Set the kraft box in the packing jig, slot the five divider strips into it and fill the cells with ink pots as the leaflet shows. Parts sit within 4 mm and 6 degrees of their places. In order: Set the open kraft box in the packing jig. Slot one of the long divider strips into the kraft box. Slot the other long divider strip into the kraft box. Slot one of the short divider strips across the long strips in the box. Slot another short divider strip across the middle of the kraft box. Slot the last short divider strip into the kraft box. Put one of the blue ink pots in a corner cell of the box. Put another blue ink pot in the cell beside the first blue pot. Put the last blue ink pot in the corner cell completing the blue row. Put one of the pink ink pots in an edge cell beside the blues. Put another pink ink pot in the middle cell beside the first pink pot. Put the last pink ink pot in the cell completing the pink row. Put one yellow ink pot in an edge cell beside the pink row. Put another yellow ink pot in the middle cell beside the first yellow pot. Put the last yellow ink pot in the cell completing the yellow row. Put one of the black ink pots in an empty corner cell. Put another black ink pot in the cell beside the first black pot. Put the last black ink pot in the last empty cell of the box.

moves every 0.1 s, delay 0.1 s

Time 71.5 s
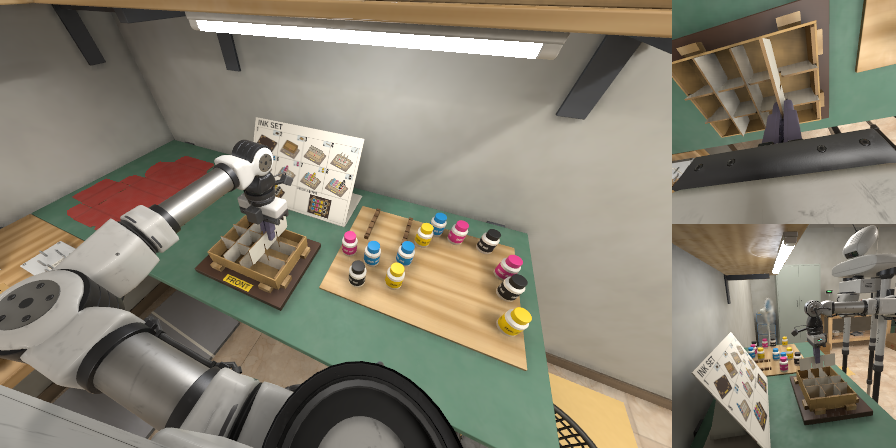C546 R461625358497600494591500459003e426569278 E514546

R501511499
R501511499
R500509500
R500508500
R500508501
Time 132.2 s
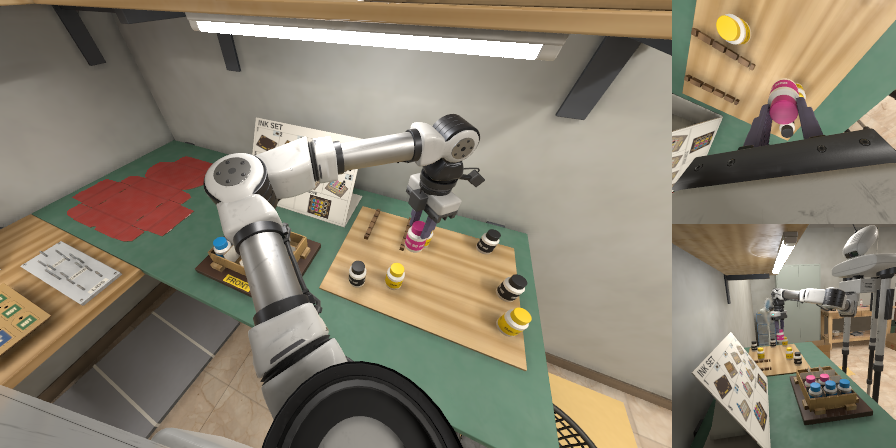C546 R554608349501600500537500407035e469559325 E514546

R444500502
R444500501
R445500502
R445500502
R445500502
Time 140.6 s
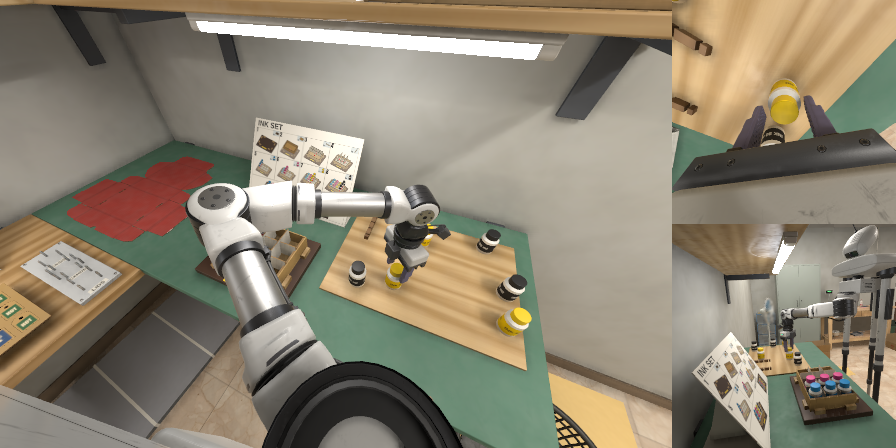C546 R547639340500600500537500407054e459570321 E514546

R500500500501500500477
hold
hold
hold
hold
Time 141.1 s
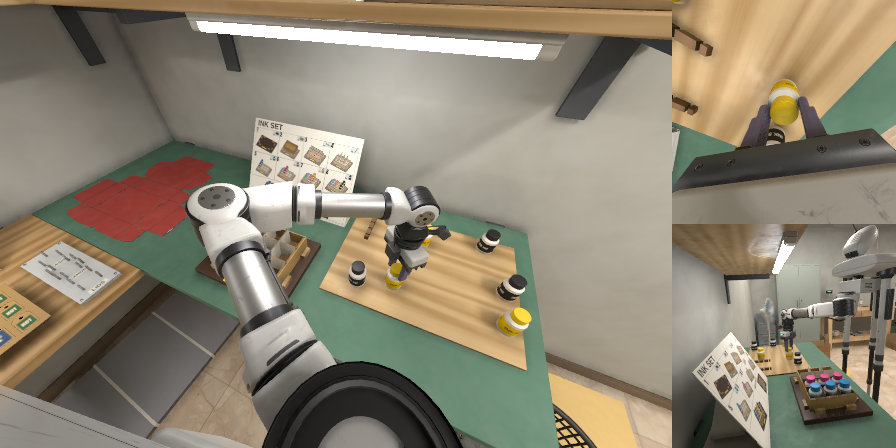C546 R548639340501600501537500407036e459569321 E514546

hold
hold
R500500500500500500495
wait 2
R500487500
R499472500e498490497
R498459501
R495451502
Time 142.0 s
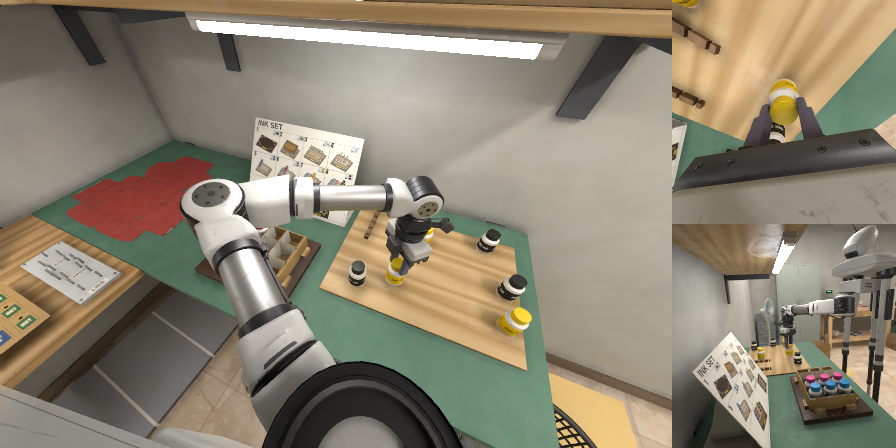C546 R547631340501600501537500407035e459567320 E514546

R486450505
R475457509
R463470514
R455483518
R451493519499500500500
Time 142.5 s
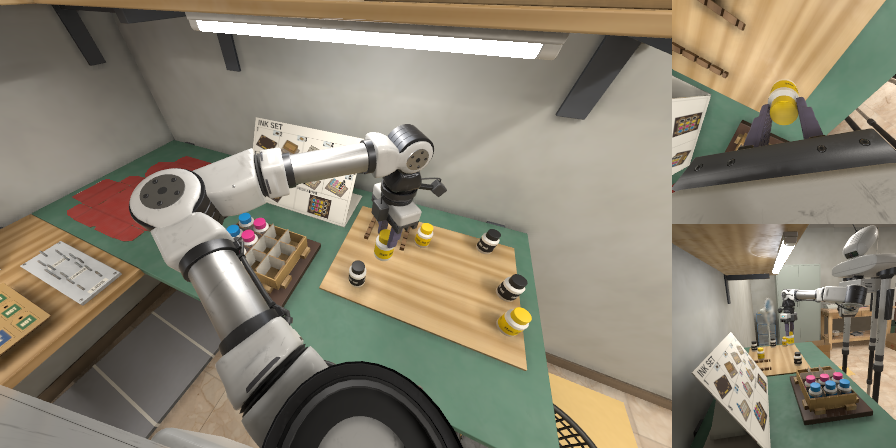C546 R534609345501600501537500407035e451557312 E514546

R450498520
R449500520
R449501519
R449500519
R450500520
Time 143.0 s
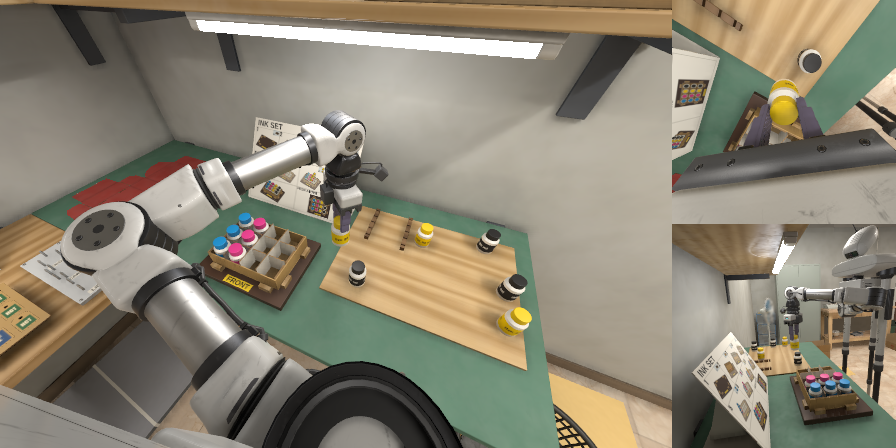C546 R507609355501600500537500407035e438561298 E514546

R450500520
R450500519
R449500519
R450500520
R451502520500500500500
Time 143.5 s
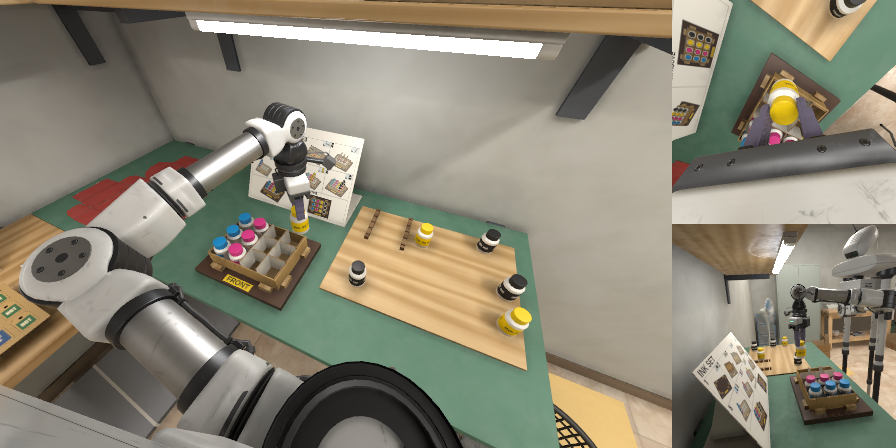C546 R479609366501600500537500407035e432563290 E514546

R453506518
R465511513
R479513509
R491509505
hold
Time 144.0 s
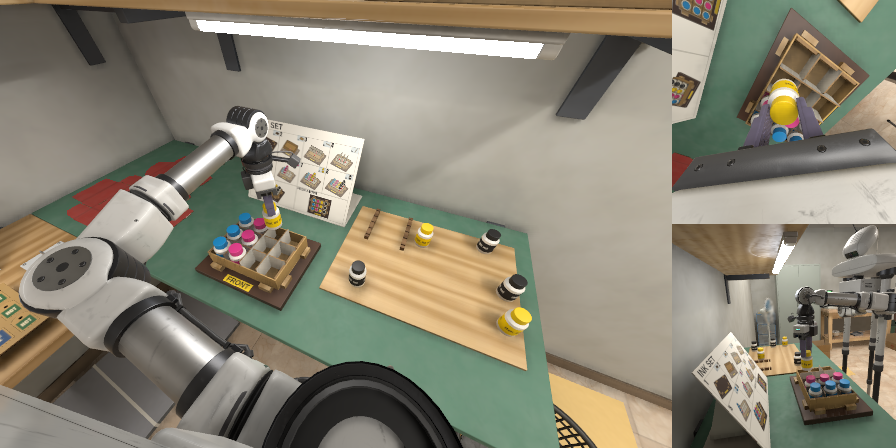C546 R460613374501600500537500407035e431566288 E514546

hold
hold
R500508499
R501516499e498512499
R501518499500499499500
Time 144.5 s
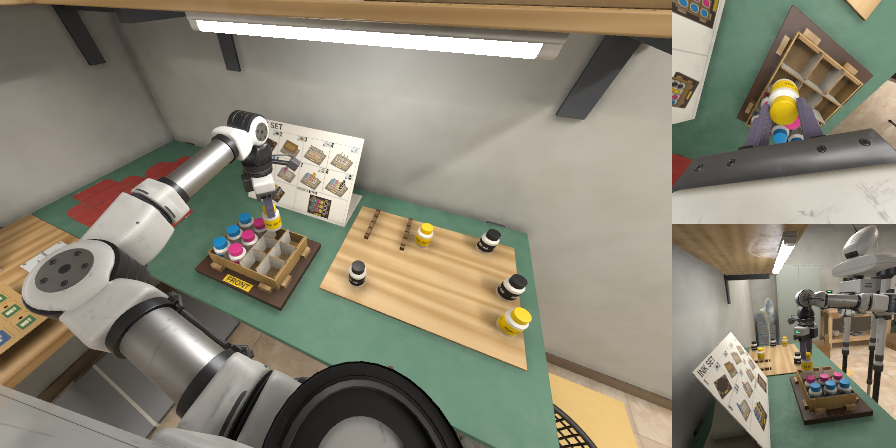C546 R460616374500600500537500407035e431567288 E514546

R501517500
R500517500500500500500
R500518500
R500521500
R500523500
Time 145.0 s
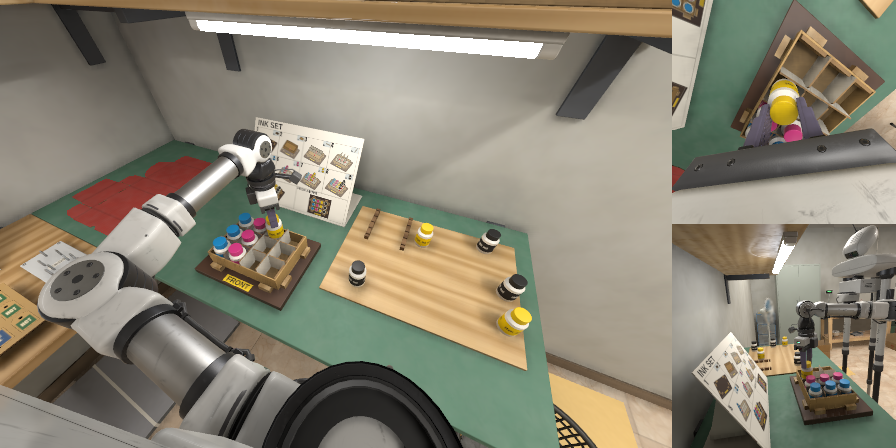C546 R460626373501600500537500407035e430573288 E514546

R500521500
R500517500
R500509500
hold
hold
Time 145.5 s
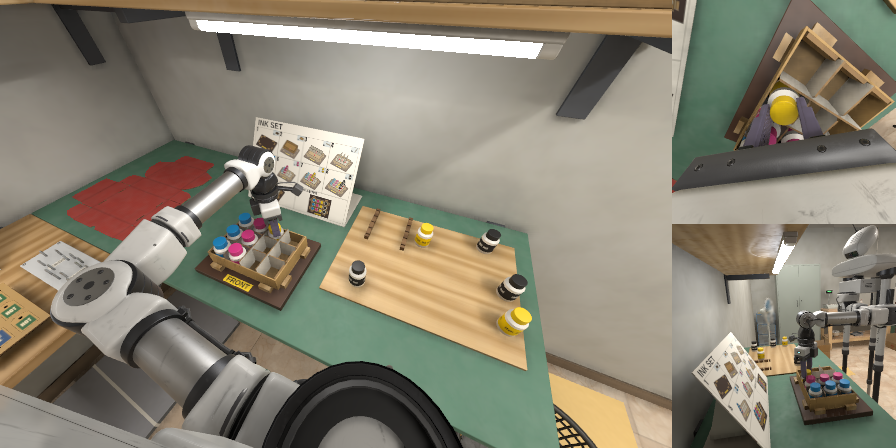C546 R460635373501600500537500407035e430578288 E514546

R500501500500500500519
hold
hold
hold
hold
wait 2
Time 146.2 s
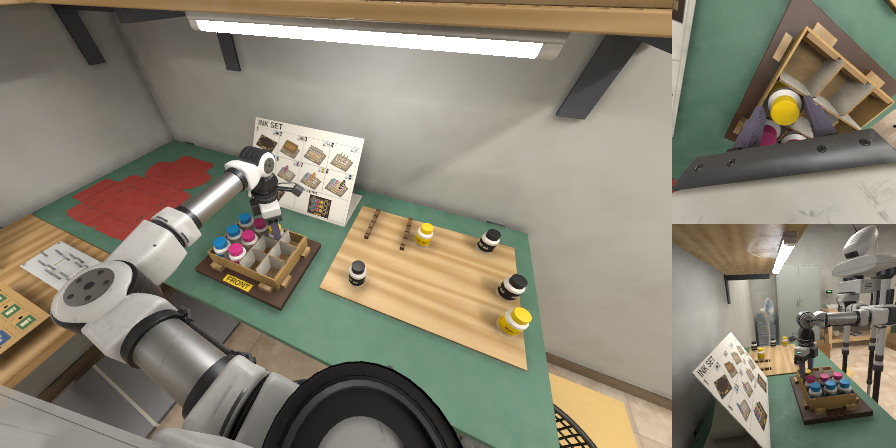C546 R460635373501600500537500407054e430578288 E514546

hold
R500487500
R503475500
R517471500
R534476501
R546485502
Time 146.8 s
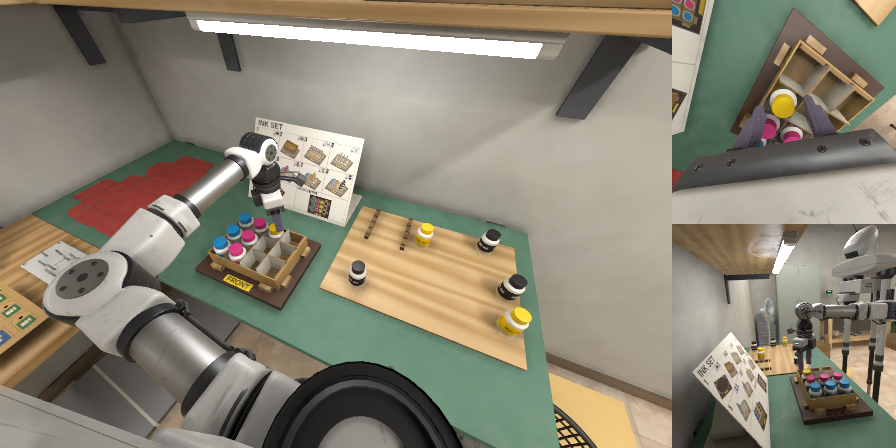C546 R465625374501600501537500407054e430574289 E514546

R551494502
R553499501
R553500502
R553501502e520503527
R553501502
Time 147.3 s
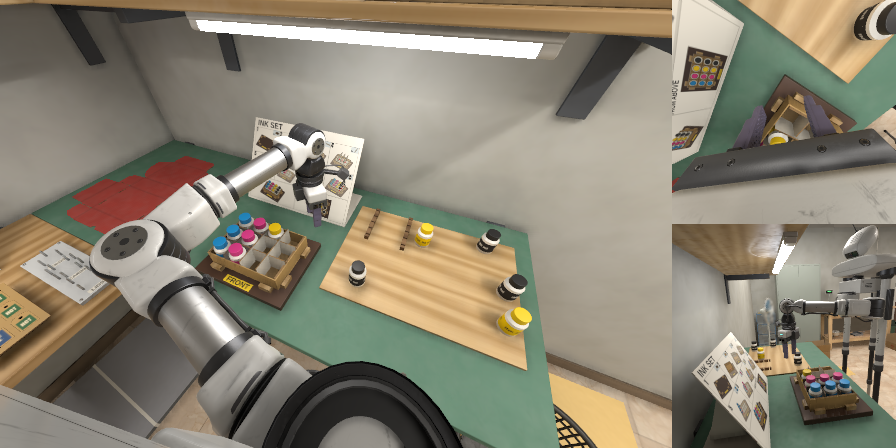C546 R493623375501600500537500407054e438571300 E514546

R553501502500500500500
R553501501
R553501502
R553501502
R553500502
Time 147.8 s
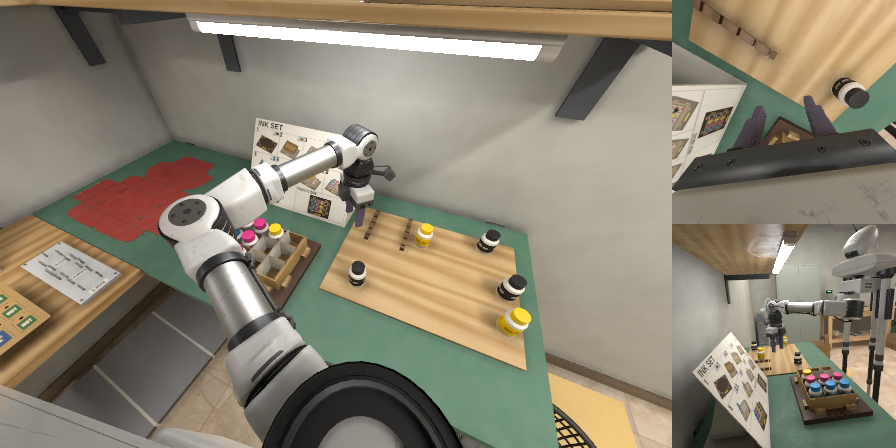C546 R522624375501600500537500407054e451571315 E514546

R553500502
R553500502
R553501501
R553501501
R553501502
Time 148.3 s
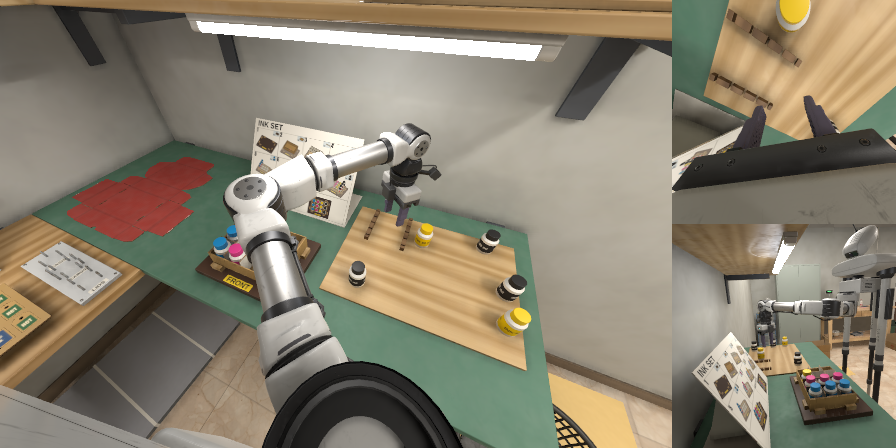C546 R551624376501600500537499407054e471570328 E514546

R552503502
R549506502501500500500
R536511501
R522514501
R509510501500500500500
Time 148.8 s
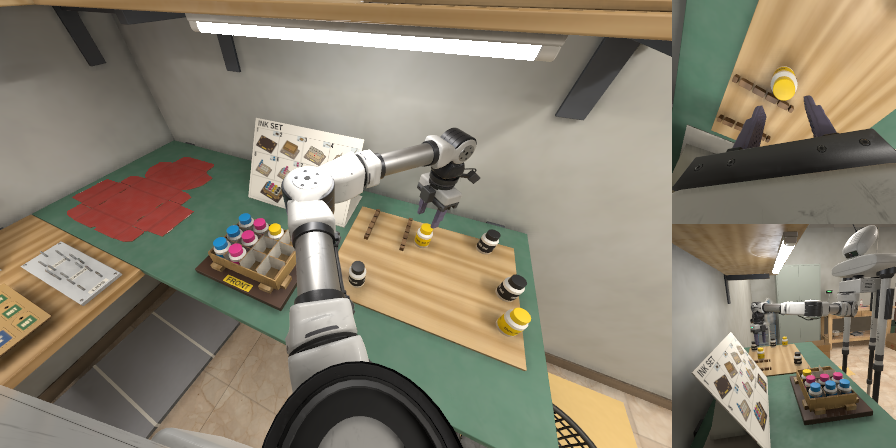C546 R575628377500600500537500407054e493571335 E514546

R503503500
hold
hold
R500510501
R501521501
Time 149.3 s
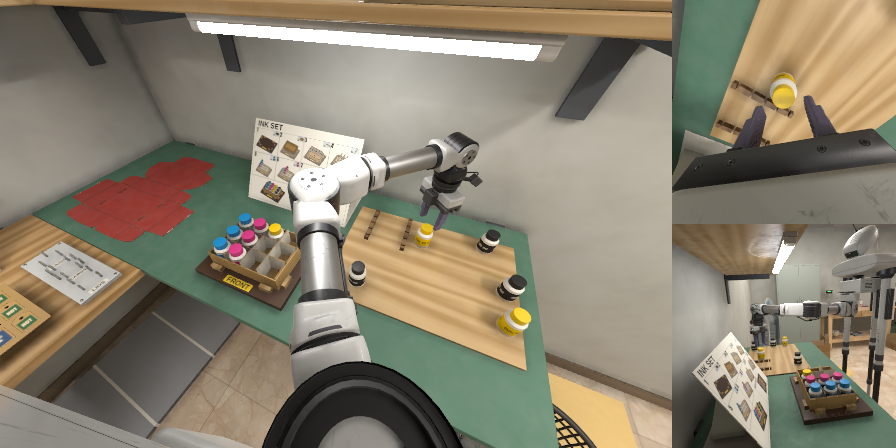C546 R577630377500600500537500407054e496572336 E514546

R501524501e499516500
R500521500
R500512500
hold
hold
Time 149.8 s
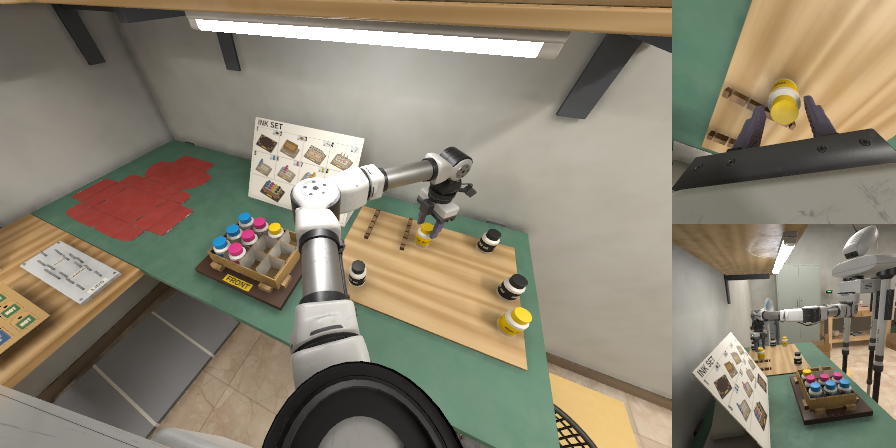C546 R577639377500600500537500407054e496577336 E514546

R500500500500500500477
hold
hold
hold
hold
hold
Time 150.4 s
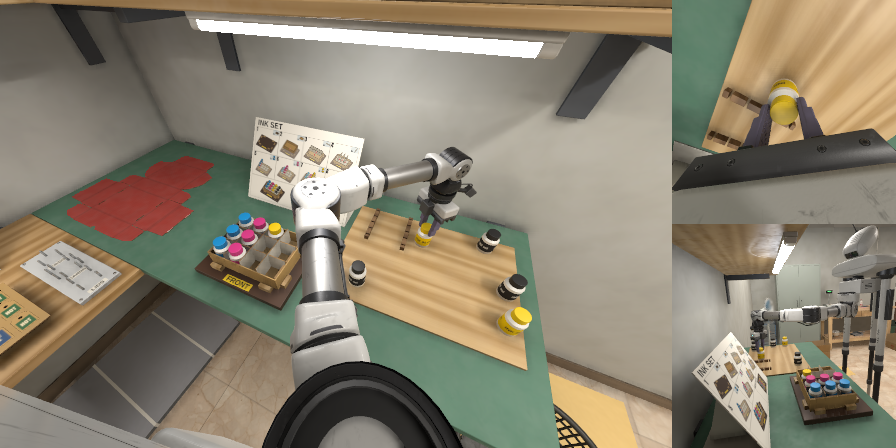C546 R577639377500600500537500407035e496577336 E514546

R500500500500500500495
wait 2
R500487500
R499473500
R498460500
R496453499
R488451498
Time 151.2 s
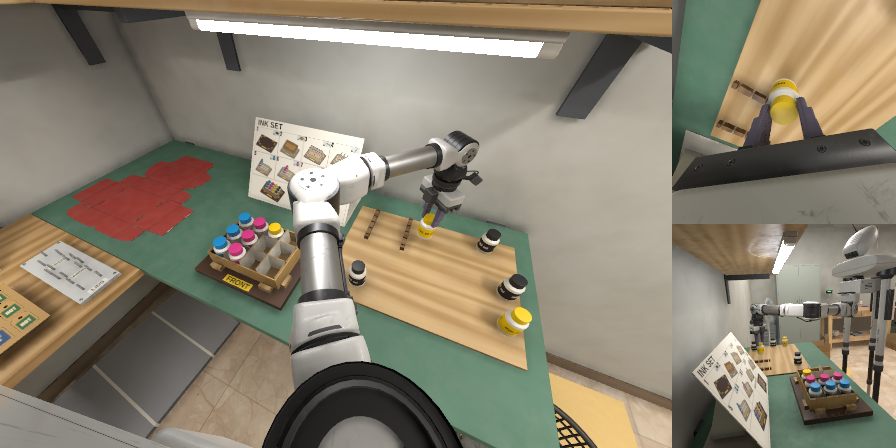C546 R577626377500600500537500407035e496572336 E514546

R477455497
R464467495
R455480494
R450491493
R448497493
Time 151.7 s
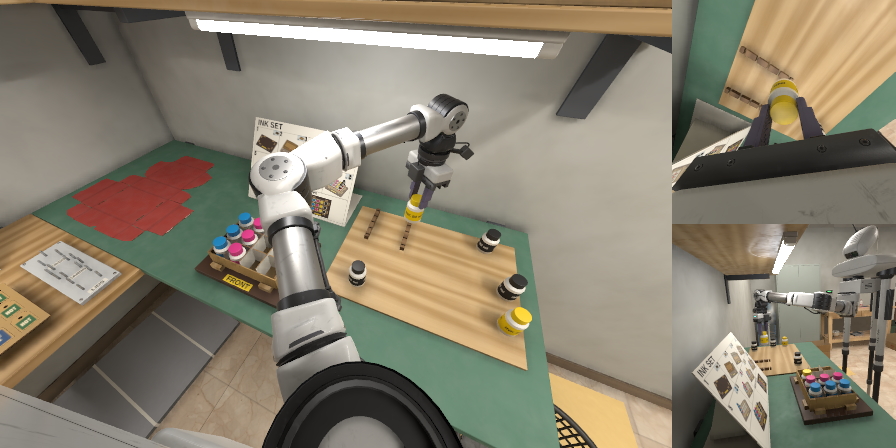C546 R559608375500600501537500407035e483562331 E514546

R448500493
R448500493
R448500493e460506477
R448500493
R448500493
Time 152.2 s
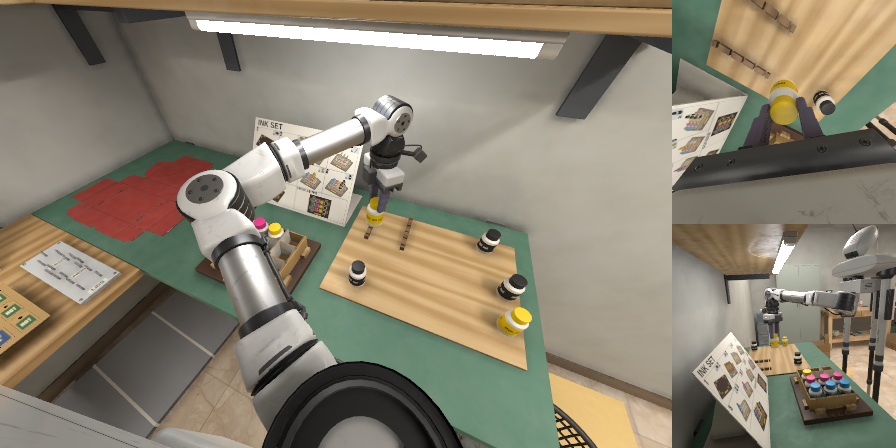C546 R531608371501600501537500407035e460563320 E514546

R448500493
R448500493e469495469
R448500493e471489466
R447500493e474493467
R448500493e476500468
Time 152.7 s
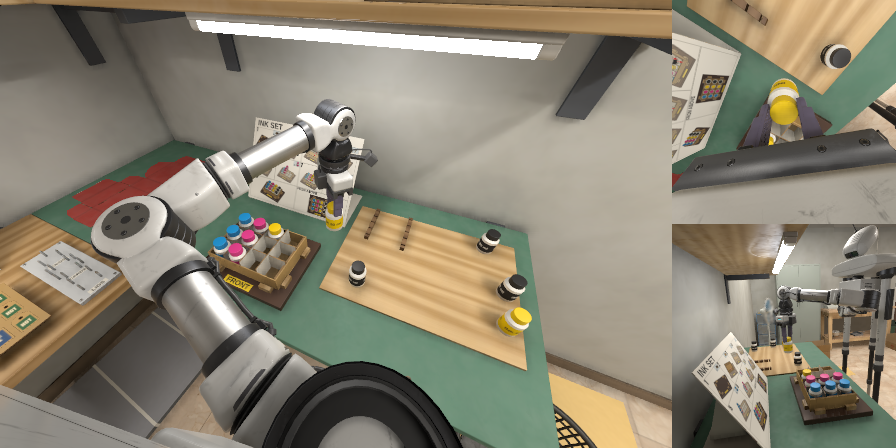C546 R502608367500600501537500407035e442562303 E514546

R448500493
R448500493
R448500493
R448500493
R449502493
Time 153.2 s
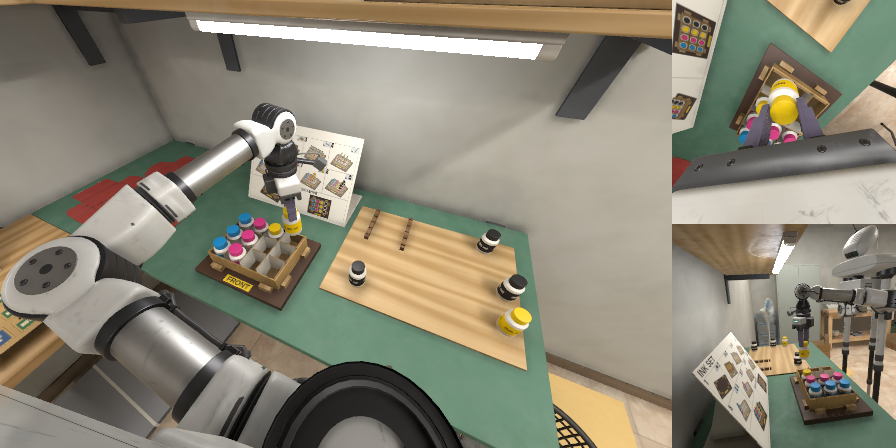C546 R474608363500600501537500407035e430564287 E514546

R453506493499500500500
R465511495
R478513497500500500500
R490509499
hold
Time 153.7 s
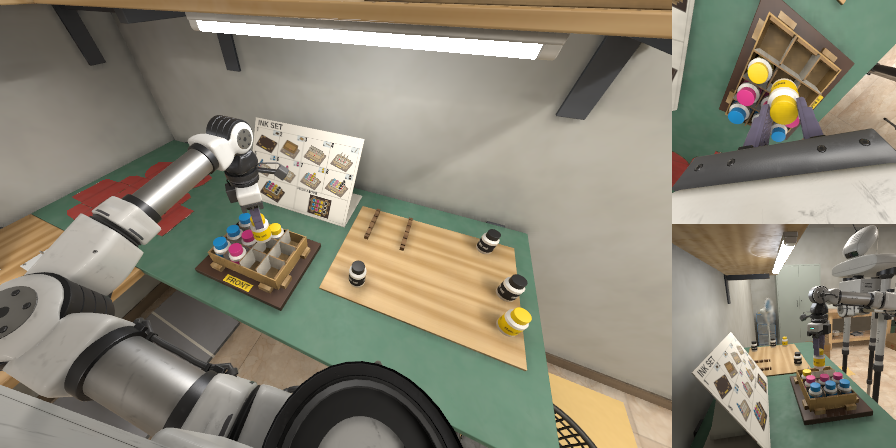C546 R455613361501600500537500407035e426567276 E514546

hold
hold
hold
R500508500
R500516500
R500519500
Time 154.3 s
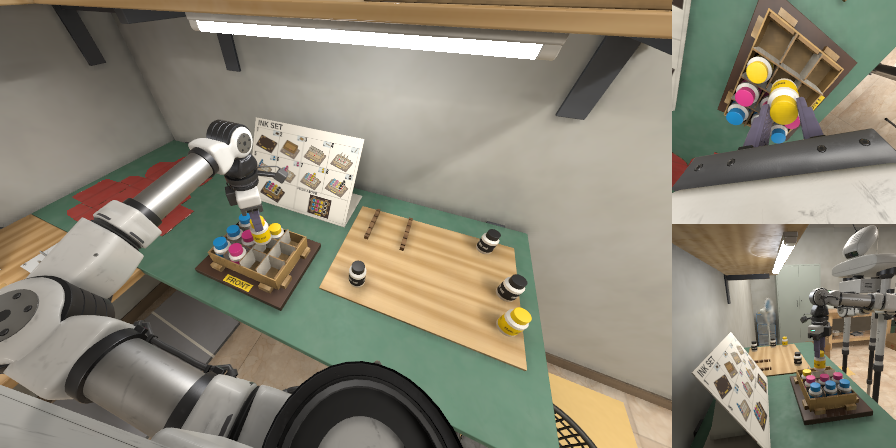C546 R455616361501600500537500407035e425568276 E514546

R500518500
R500517500
R500518500
R501521500
R501523500
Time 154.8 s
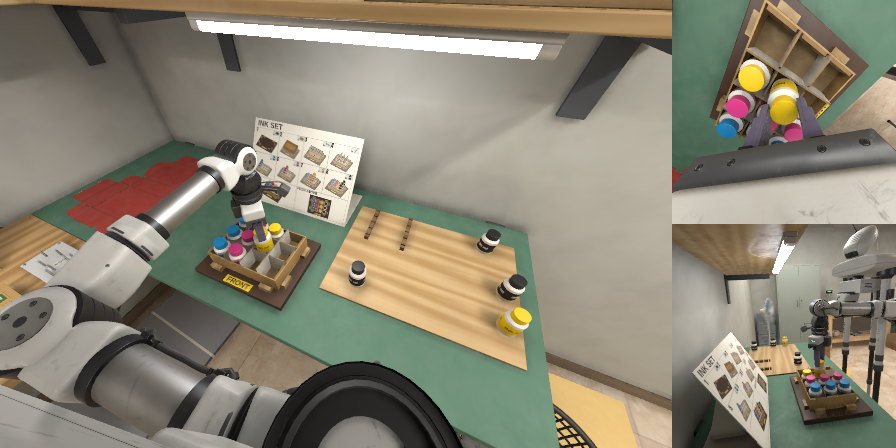C546 R455626361501600500537500407035e425573275 E514546

R500521500
R500518500
R500510500
R500503500
hold
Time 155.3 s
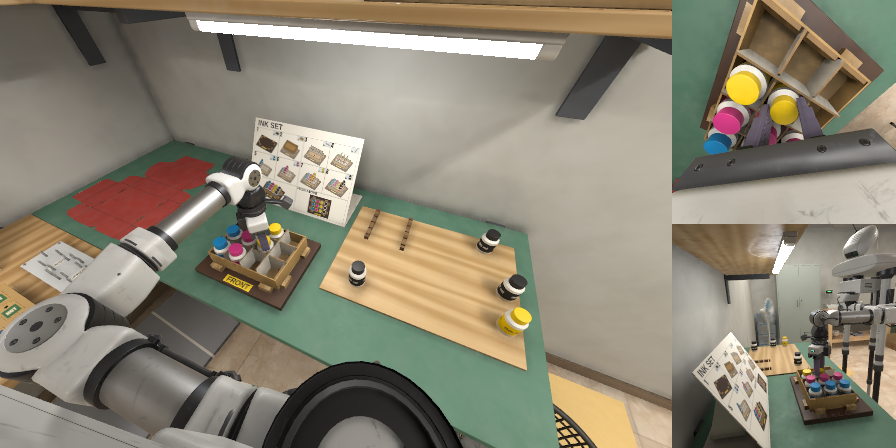C546 R455635361500600500537500407035e424578275 E514546

hold
R500501500500500501519
hold
R499501500499500500500
hold
R500500500500500500500
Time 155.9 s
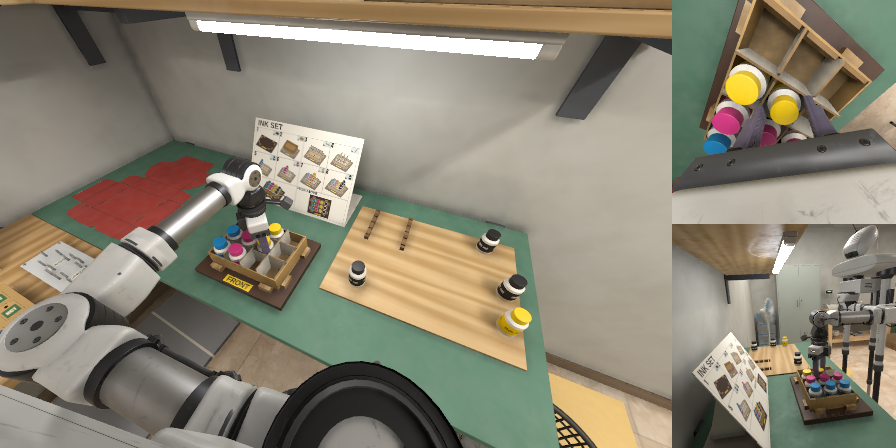C546 R455635361500600500537500407054e424578275 E514546

hold
hold
hold
R500487500
R503474499
R518471494
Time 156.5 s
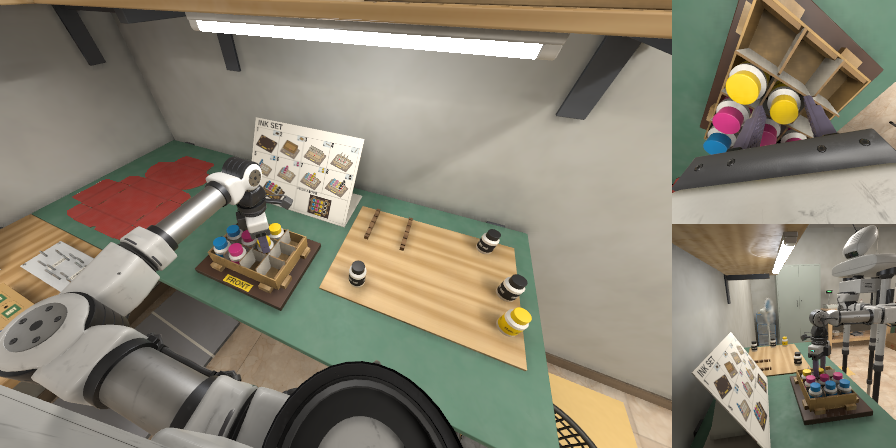C546 R455635361500600500537500407054e424577275 E514546

R535477489
R545486486e503494507
R550494484e504498510
R551499483e505501513
R552500483
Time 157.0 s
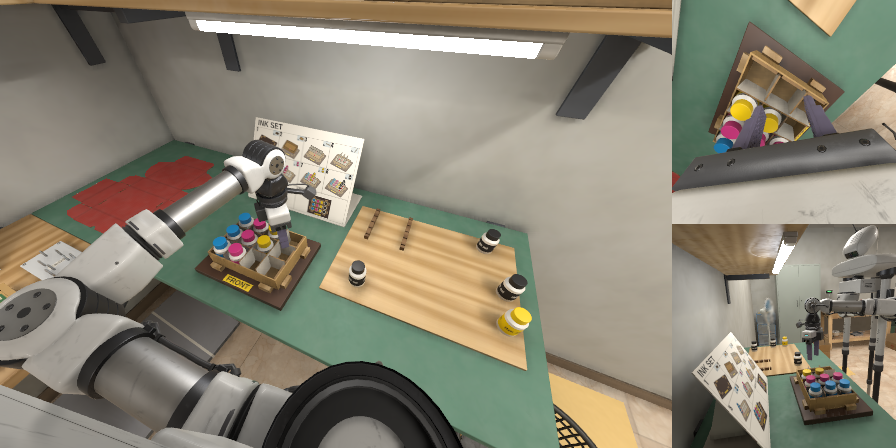C546 R473622355500600500537500407054e426571278 E514546

R552501483
R551501483
R551501484500500500500
R552500484
R552500484
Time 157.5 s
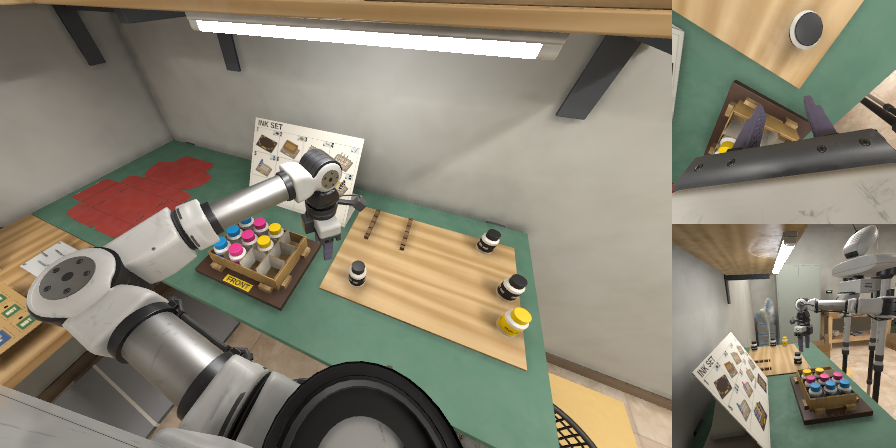C546 R501623346500600500537500407054e431570289 E514546

R551501483
R551501483
R552500484
R552500484e532499535
R551501484
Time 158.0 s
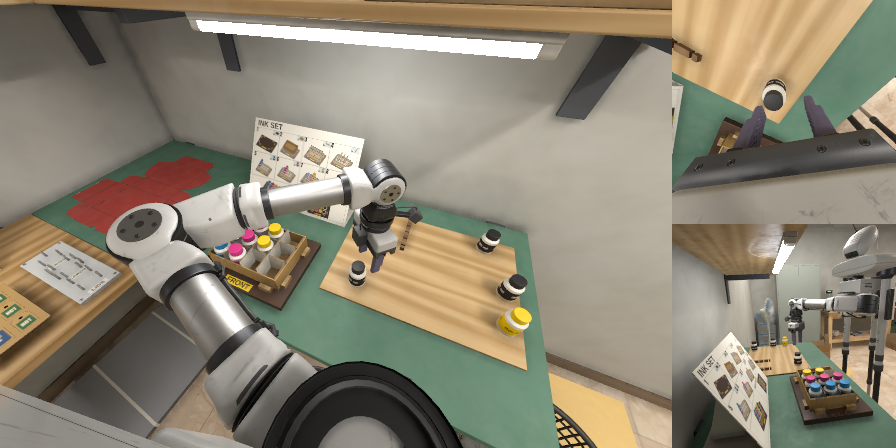C546 R530623337500600500537500407054e444566307 E514546

R551501484
R552500484
R552500484501500499500
R552500484
R552500483
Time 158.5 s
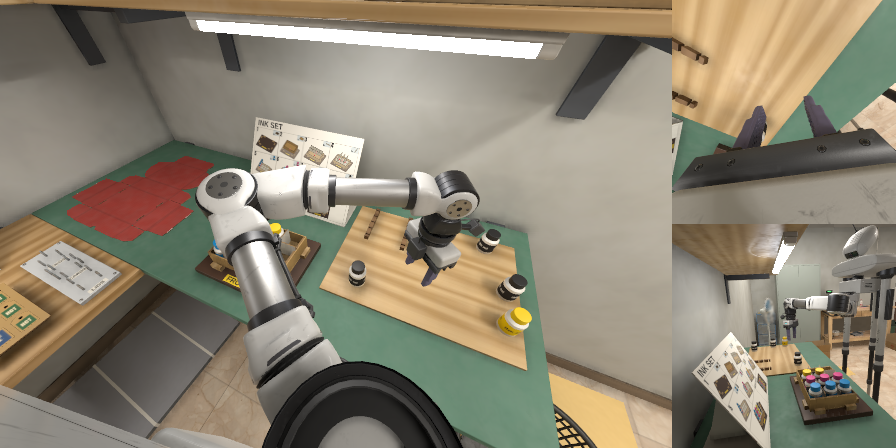C546 R558623328500600500537500407054e467564325 E514546

R552501483
R551501484
R551500484e554502512
R552500483
R552501483
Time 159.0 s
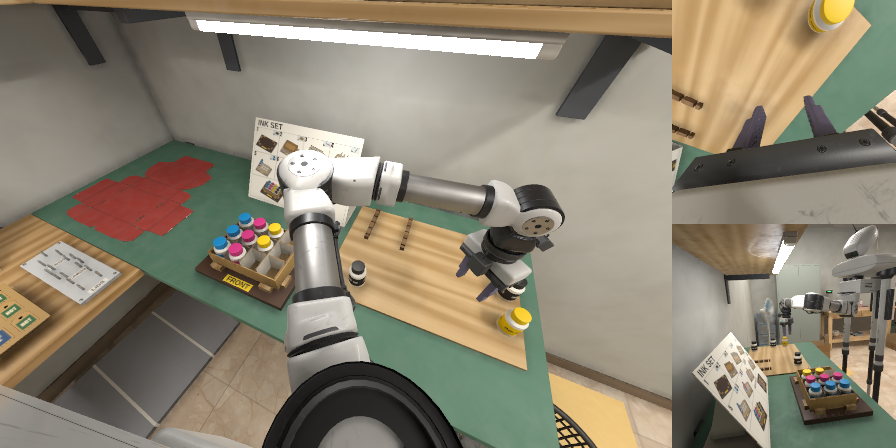C546 R586623319500600500537500407054e496563334 E514546

R551503484
R547506485
R535511489
R522513493
R510509497
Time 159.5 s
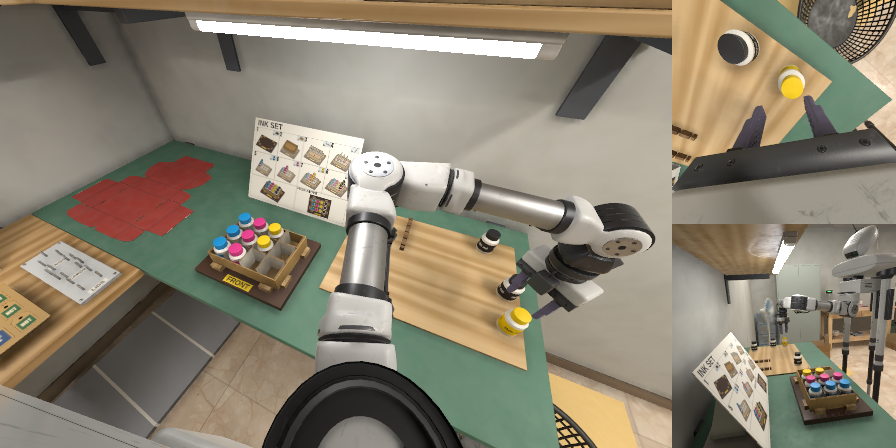C546 R611626310500600500537500407054e524564335 E514546

hold
hold
hold
R499511497
R499521495
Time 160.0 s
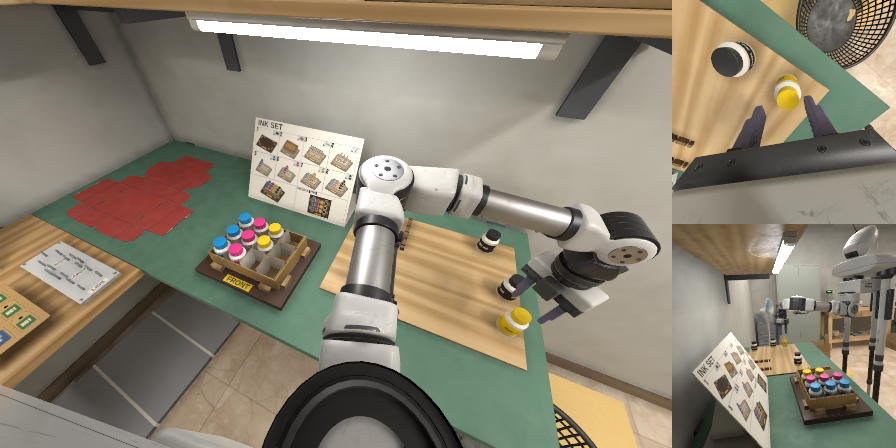C546 R614629310500600500537500407054e526565334 E514546

R499524496
R499521499
R499513500
R500504500
hold
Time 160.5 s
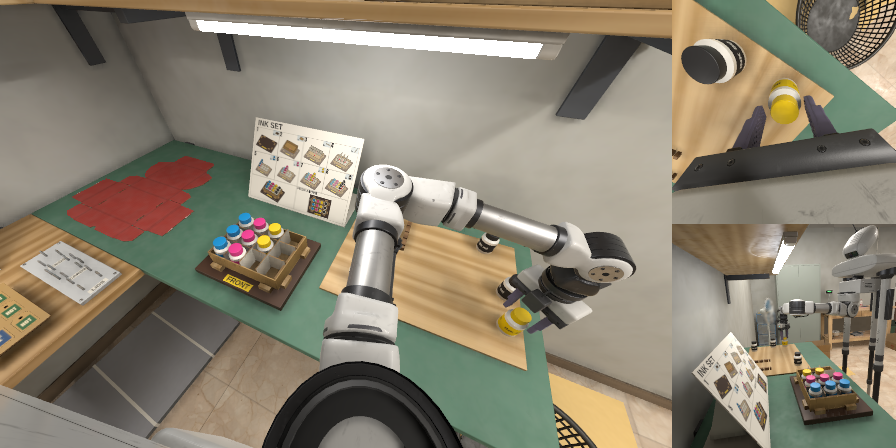C546 R613639308500600500537500407054e527570335 E514546

R500499500500500500477
R500500500
hold
hold
hold
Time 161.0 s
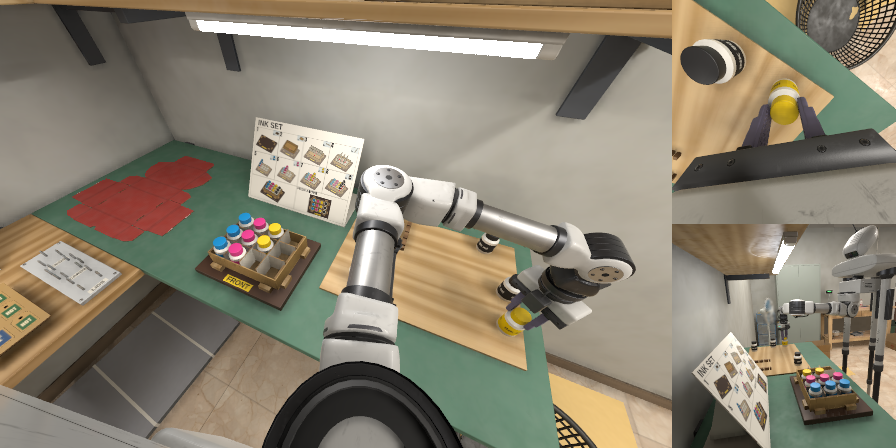C546 R613639308500600500537500407036e527570335 E514546

hold
hold
R500500500500500500494
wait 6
R500487500
R500471500
R498457500
R494450501
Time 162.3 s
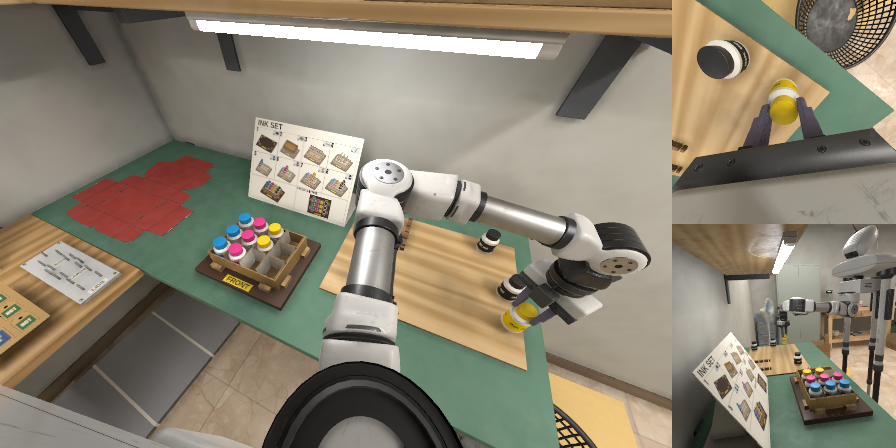C546 R613631308500600500537500407035e526567335 E514546

R484450504e482479499
R473455506
R461469510
R452483512
R447493513
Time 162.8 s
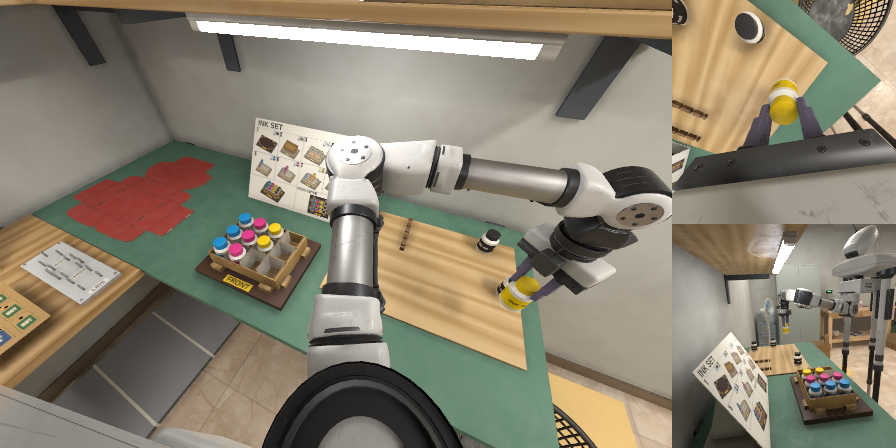C546 R599609312501600500537500407035e514556334 E514546

R446499513
R445501513
R445500513
R445500513e444512484
R446501513
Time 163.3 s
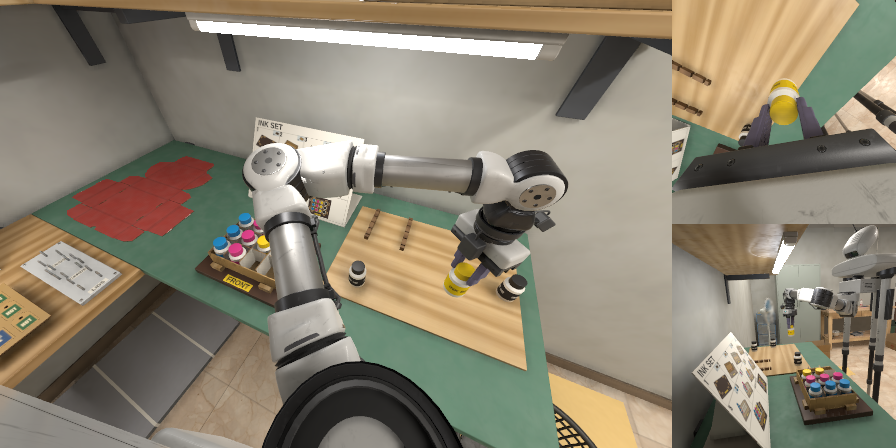C546 R570608319501600500537500407035e483557330 E514546

R446501513
R446500513
R446500513e451502465
R446500513e453494459
R446500513e458500459
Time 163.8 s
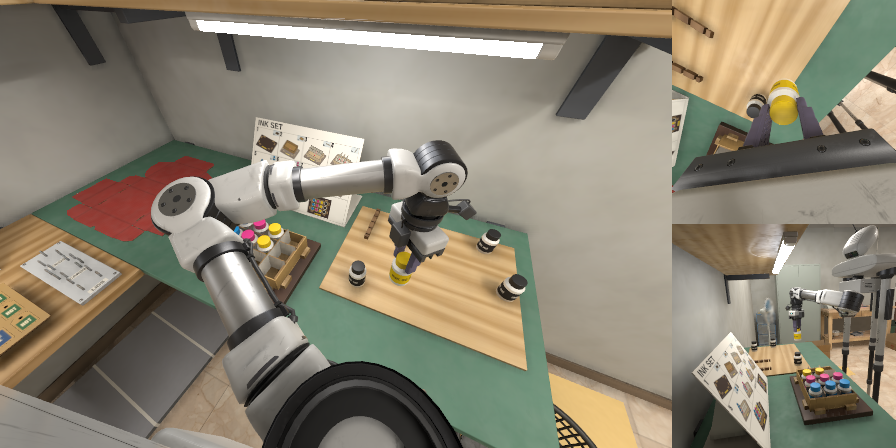C546 R540608326501600500537500407035e454563315 E514546

R446500513e463505459
R446500513e467495455
R446499513e472493455
R446499513
R447500513499500500500
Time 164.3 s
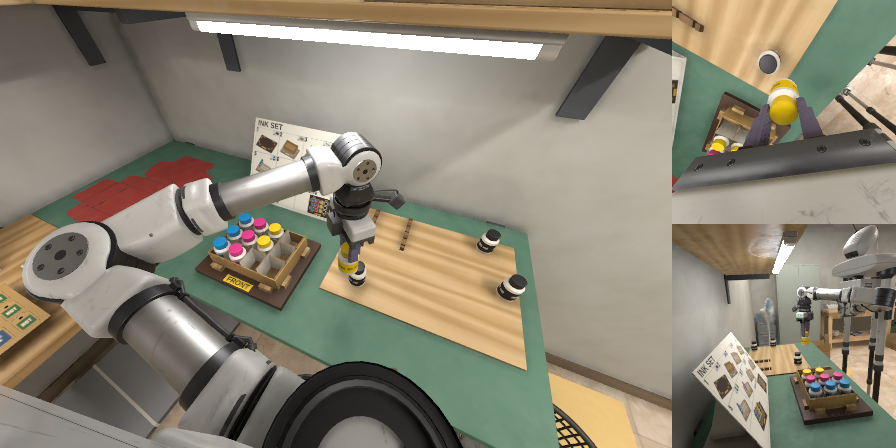C546 R511608333501600501537500407035e433562291 E514546

R446500513e485495463
R446500513e488490464
R446499513e490499470
R447500514e492506477
R447500514
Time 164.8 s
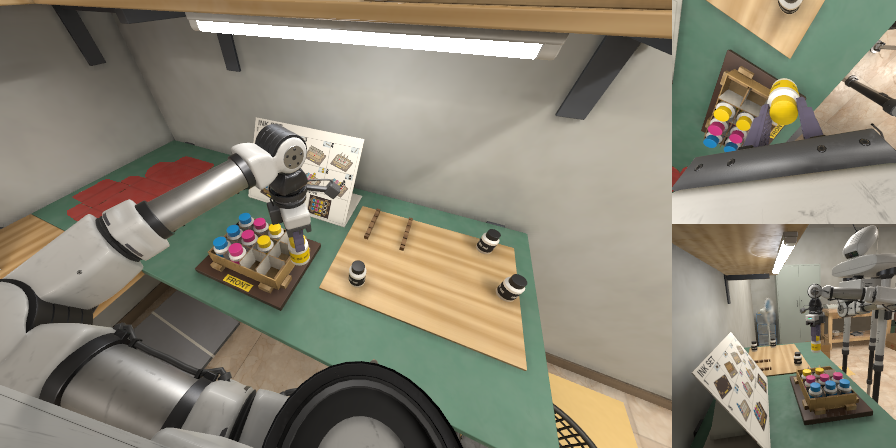C546 R481608340501600500537500407035e425563272 E514546

R446500513
R447502513
R450505513
R463510510
R477514506
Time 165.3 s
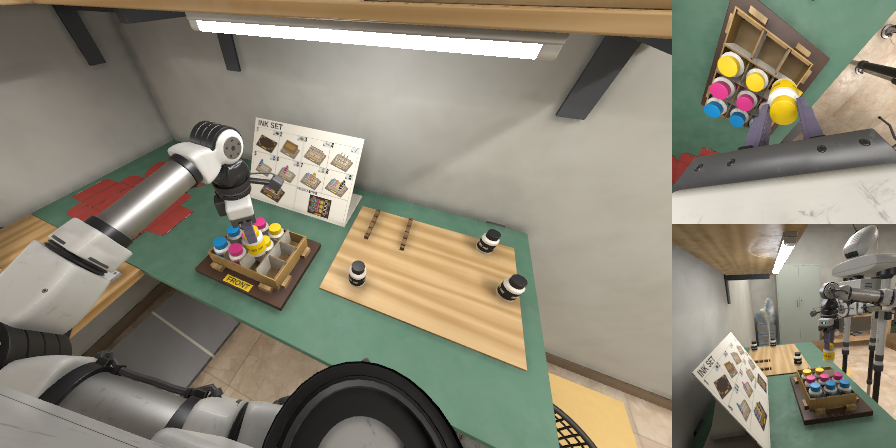C546 R453610347501600500537500407035e422566263 E514546

R490510503
R497503501
hold
hold
R500508500
R500516500
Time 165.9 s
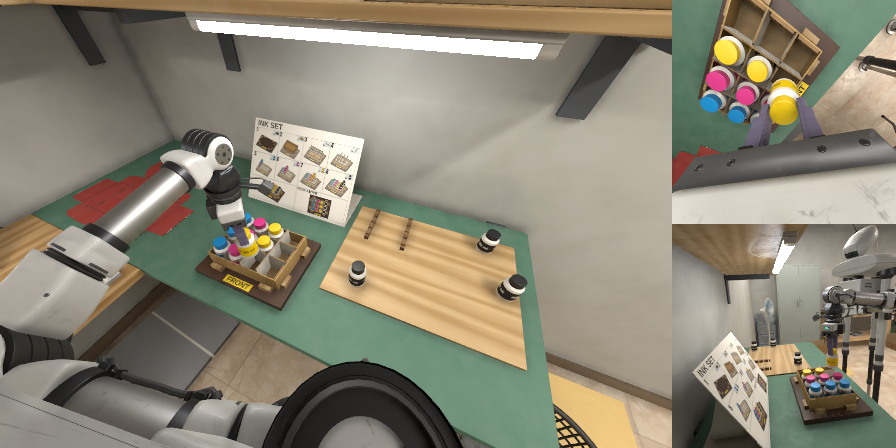C546 R449613348500600500537500407035e422568263 E514546

R500519500
R500517500
R501517499
R501518500
R500521500
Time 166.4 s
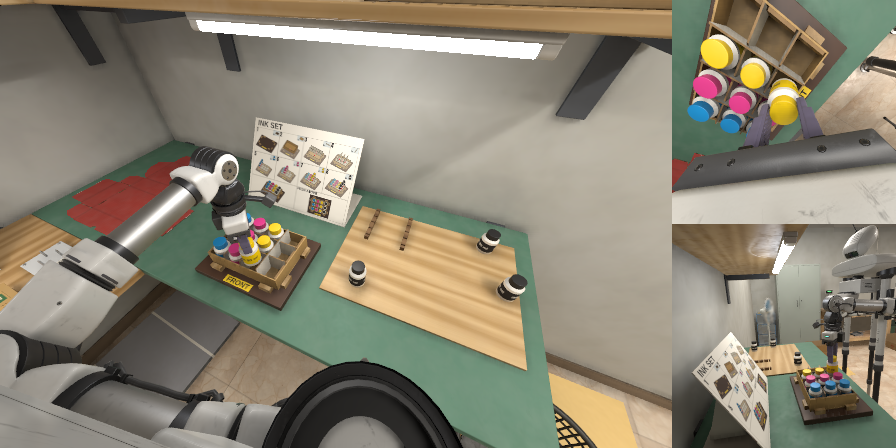C546 R449623348500600500537500407035e421573262 E514546

R500523500
R500522500
R500517500
R500510500
hold
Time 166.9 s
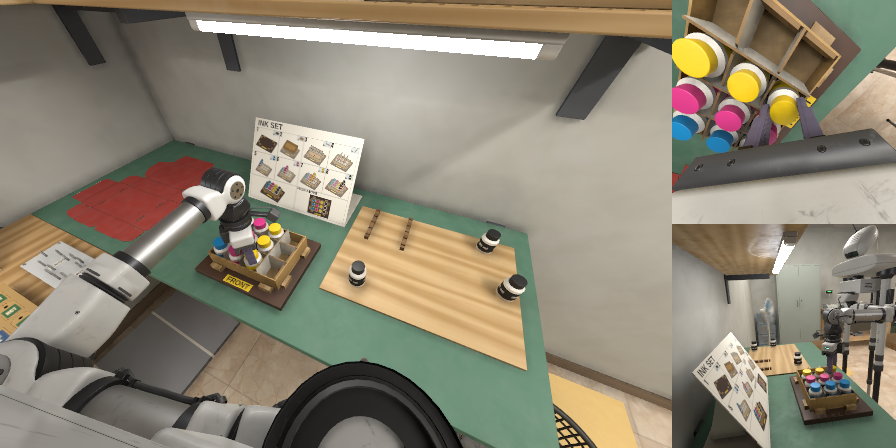C546 R449634348500600500537500407035e421578262 E514546

hold
R500500500500500500519
hold
hold
hold
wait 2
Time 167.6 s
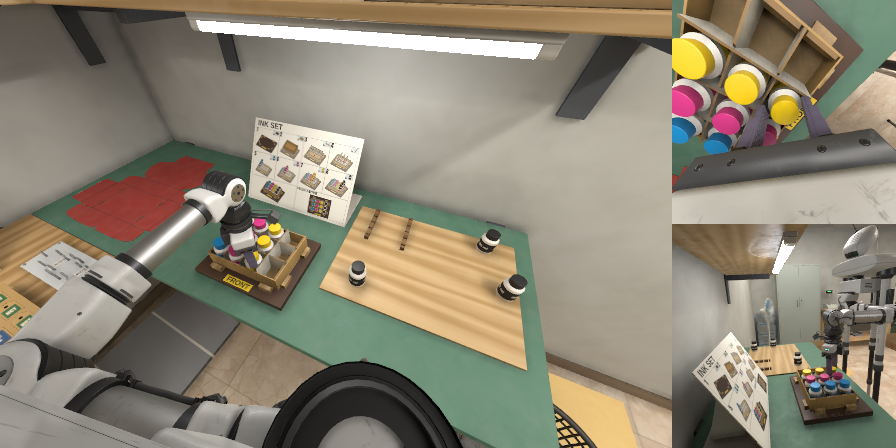C546 R449635348500600500537500407054e421579262 E514546

hold
hold
R500487500
R503474500
R519472498
R537477496
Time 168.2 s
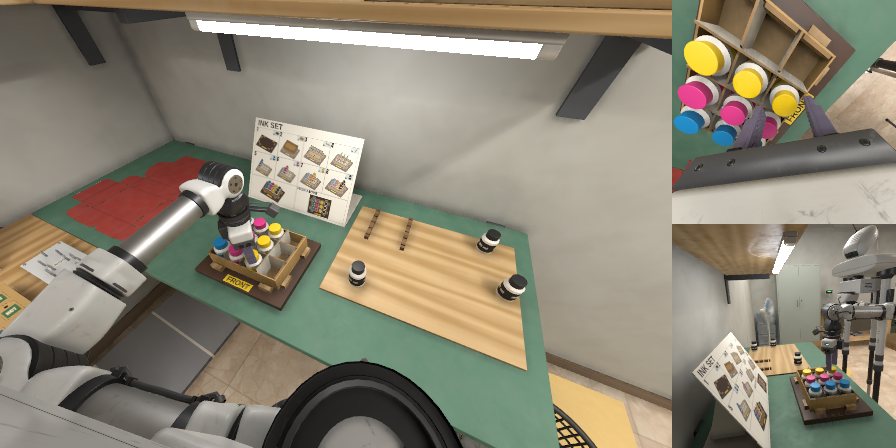C546 R450628348500600500537500407054e421576262 E514546

R549487495
R553495494e505497520
R554500494e506500523
R555501494e508500527
R555502494
